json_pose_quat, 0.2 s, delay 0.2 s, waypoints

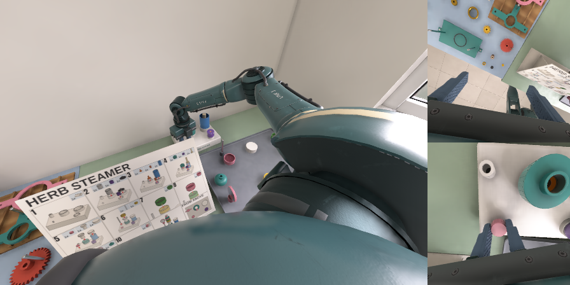R 541 -287 69, 2 1 -100, 6 -100 -1, 26. L 438 367 434, 0 0 -100, 0 -100 0, 110. Base. Head -43 46. Camera 88 -55 576, 51 -48 -72, -68 -73 0
{"right": {"position": [0.541, -0.287, 0.069], "rotation": [0.006, -0.999, -0.029, -0.011], "gripper": 0.026}, "left": {"position": [0.438, 0.367, 0.434], "rotation": [0.000, -1.000, 0.000, 0.000], "gripper": 0.110}, "base": [0.000, 0.000, 0.000], "head": [-0.749, 0.798]}

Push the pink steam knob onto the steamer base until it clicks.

{"right": {"position": [0.541, -0.287, 0.061], "rotation": [0.004, -0.999, -0.031, -0.004], "gripper": 0.036}, "left": {"position": [0.438, 0.367, 0.435]}, "head": [-0.744, 0.797]}
